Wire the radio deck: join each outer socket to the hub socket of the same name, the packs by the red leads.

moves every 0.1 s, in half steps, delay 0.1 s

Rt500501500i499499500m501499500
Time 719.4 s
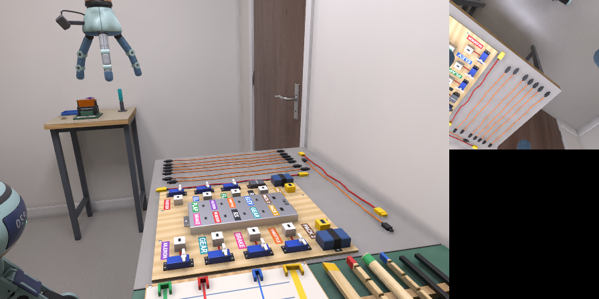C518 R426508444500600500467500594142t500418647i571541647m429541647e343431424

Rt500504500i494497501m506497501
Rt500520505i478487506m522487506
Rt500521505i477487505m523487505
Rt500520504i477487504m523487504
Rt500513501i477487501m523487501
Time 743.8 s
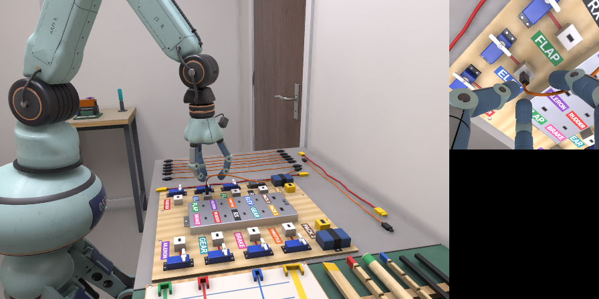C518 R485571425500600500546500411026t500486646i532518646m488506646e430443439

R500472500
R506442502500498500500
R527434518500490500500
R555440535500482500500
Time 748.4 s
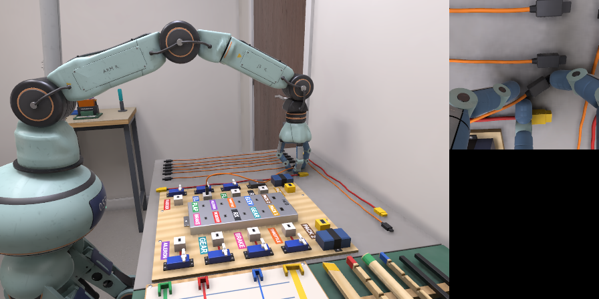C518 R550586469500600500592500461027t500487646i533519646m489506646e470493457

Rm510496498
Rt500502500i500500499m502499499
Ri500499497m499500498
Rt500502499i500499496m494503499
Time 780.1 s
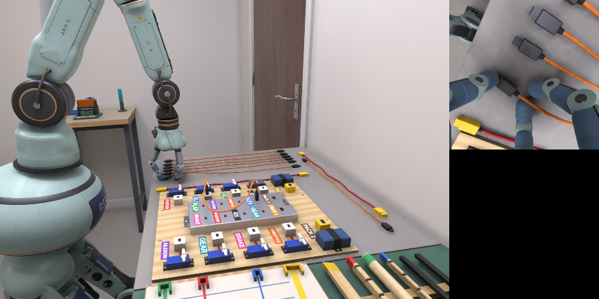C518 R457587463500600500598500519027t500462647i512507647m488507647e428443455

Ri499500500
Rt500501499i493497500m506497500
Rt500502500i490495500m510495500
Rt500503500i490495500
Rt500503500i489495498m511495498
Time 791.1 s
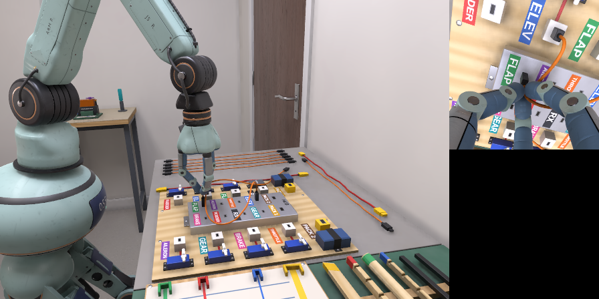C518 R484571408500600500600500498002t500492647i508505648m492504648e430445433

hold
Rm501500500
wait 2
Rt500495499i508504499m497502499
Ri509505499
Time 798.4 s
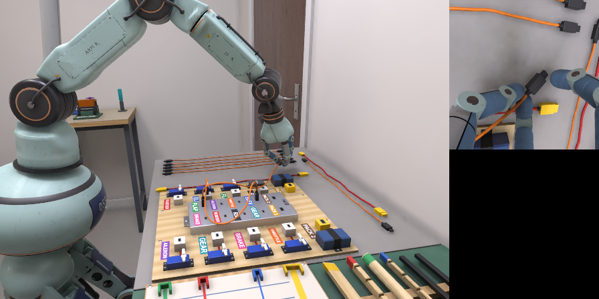C518 R541579468525593526595481477020t500491647i533519647m493504647e457468449

R497492497516506487500
R497494497509502493500
hold
hold
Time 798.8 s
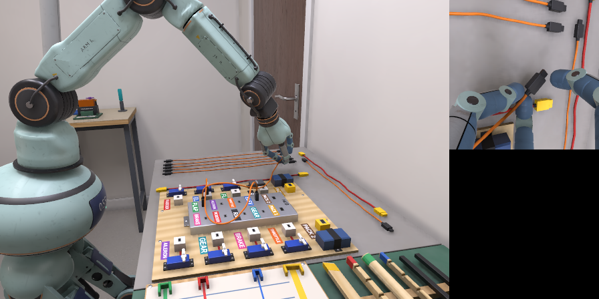C518 R541577468534588535593476472020t500491647i533519647m493504647e455465446

hold
hold
hold
R500502500506492496500
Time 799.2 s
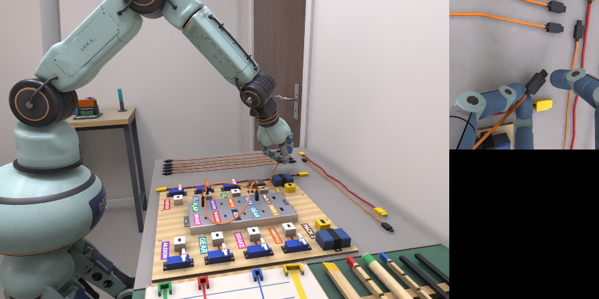C518 R541577468533588535593476472020t500491647i533519647m493504647e455465446

R501502498509482493500
R501502496510480491500
R501500496510484491500
R500500500507490494500
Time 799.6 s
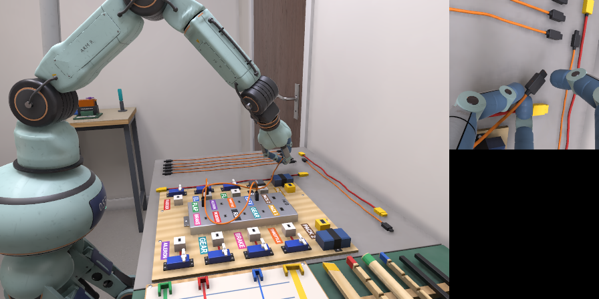C518 R541577468533583544594472481020t500491647i533519647m493504647e457466444

hold
hold
hold
hold
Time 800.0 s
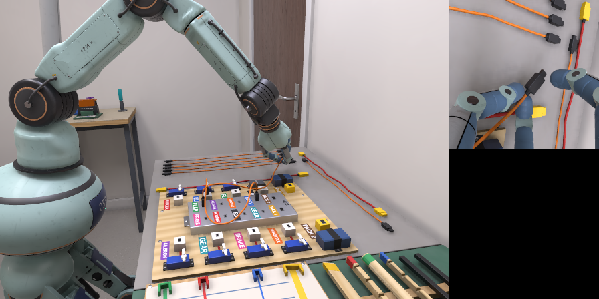C518 R541577468533582547594471483020t500491647i533519647m493504647e457467443

Ri488493501
Ri491495503
Ri491494503
Ri490494501
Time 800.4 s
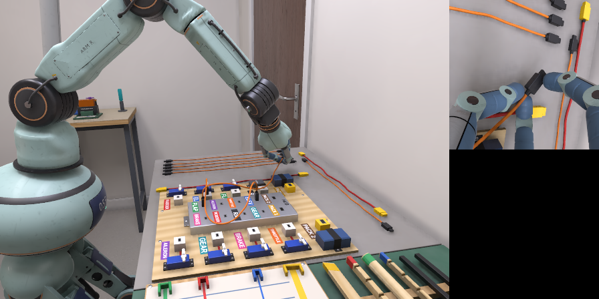C518 R541577468533582547594471483015t500491647i525515649m493504647e457467443

Ri487492499
Ri486492497
Ri488493497
Ri486492495
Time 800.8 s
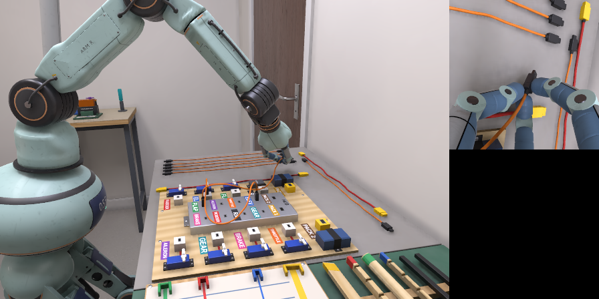C518 R541577468533582547594471483006t500491647i513508649m493504647e457467443

Rt500502499i484490493
Rt500504499i484489491
Rt500506498i484488490
Rt500508497i491492493
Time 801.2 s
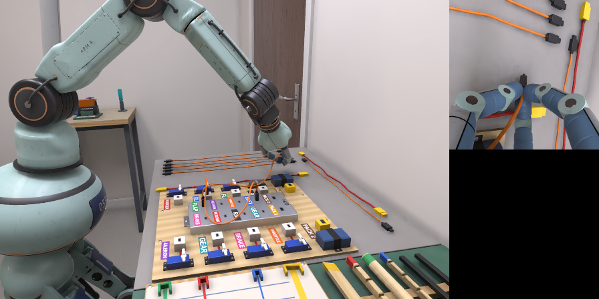C518 R541577468533582547594471483001t500490648i505504647m492503647e457467443

Rt500510495i494492493
Rt500511493i497493494
R500500500499500502500t500511492i500493495
R500500500493500506500t500511492i501492495
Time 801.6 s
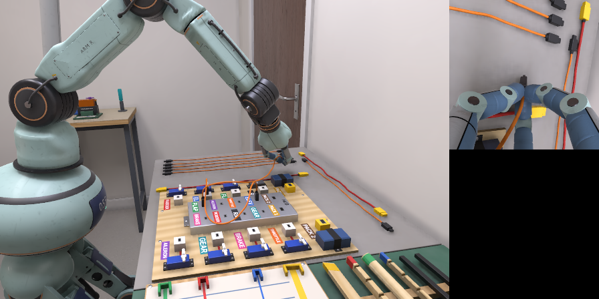C518 R541577468533582547594471483000t500492646i506505646m492504647e457467443

R501498503485500509500t500509493i501491497
R505496504482500512500
R505498504481500514500
R505498504479500515500
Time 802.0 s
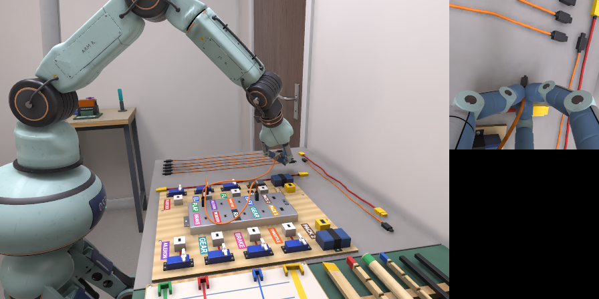C518 R541577468527589538596477486001t500493645i508504645m492505647e457467445

R505498504475498518500
R507498505473498519500
R507500505472500521500
R507502505466500525500
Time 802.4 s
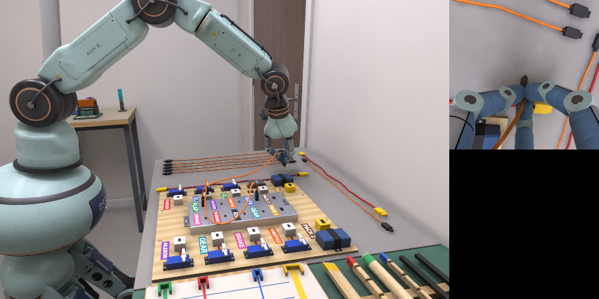C518 R542577468514597520599488490001t500492645i508504645m492505647e459470450

R507504505462500524500
R505512504472500515500
R501518503487502506500
R497516501489500500500
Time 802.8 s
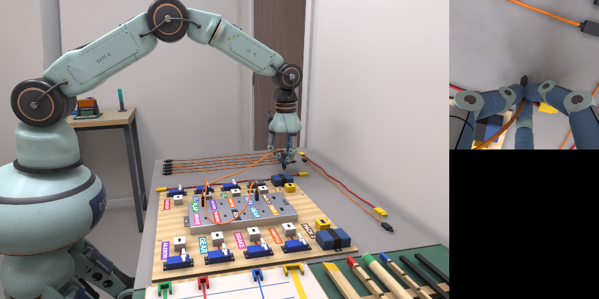C518 R543579468500600499600500491001t500492645i508504645m492505647e464479457

R497512501488500497500
R497506503493500497500
hold
R500496500
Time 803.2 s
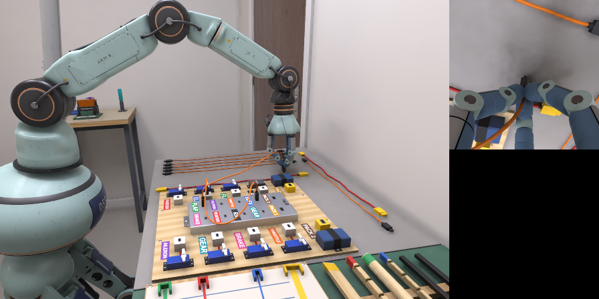C518 R542580468502600492600497491001t500492645i508504645m492505647e465480459

R500490500
R500480500
R500478500
R501484498
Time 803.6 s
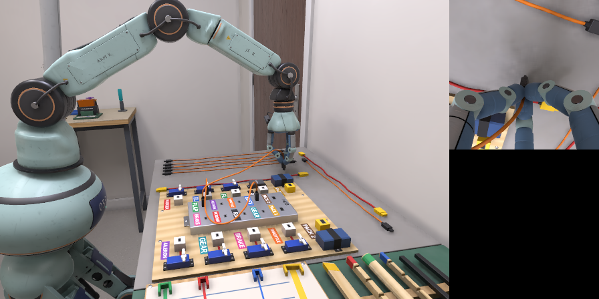C518 R542577468502600492600497491001t500492645i508504645m492505647e464479459

hold
R500500500
hold
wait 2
R494470493
